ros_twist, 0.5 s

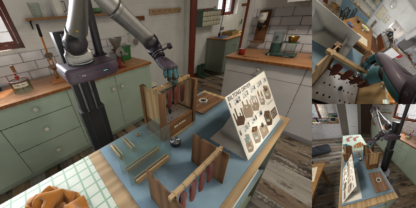R 465 295 295, 16 -2 -99, 98 -5 16, 7, tips 14 36 124, 24 57 125, 6 58 125, -10 43 56, -22 42 51. Base. Camera 969 -214 597, -68 53 -51, 65 76 -8

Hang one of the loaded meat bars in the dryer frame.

twist: {linear: {x: 0.000, y: 0.002, z: -0.010}, angular: {x: 0.00, y: 0.00, z: 0.00}}
gripper: {position: 0.000}
thumb: {thumb_x: 0.000, thumb_y: 0.000, thumb_z: 0.000}
index: {index_x: 0.000, index_y: 0.000, index_z: 0.000}
middle: {middle_x: 0.000, middle_y: 0.000, middle_z: 0.000}
ring: {ring_x: 0.000, ring_y: 0.000, ring_z: 0.000}
little: {little_x: 0.000, little_y: 0.000, little_z: 0.000}
cmd_vel: {linear: {x: 0.000, y: 0.000}, angular: {z: 0.000}}
